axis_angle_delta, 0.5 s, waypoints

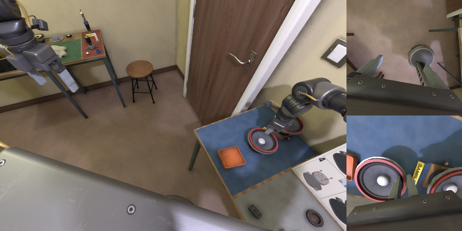R 614 -351 866, 0 0 -100, 91 -41 0, 16. L 349 459 1208, 0 0 -100, 0 -100 0, 110. Camera 121 20 1509, 56 16 -81, 27 -96 0

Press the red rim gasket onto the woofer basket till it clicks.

right position: -0.9 0.4 1.7; gripper: 6.2
left position: 0.0 0.0 0.0
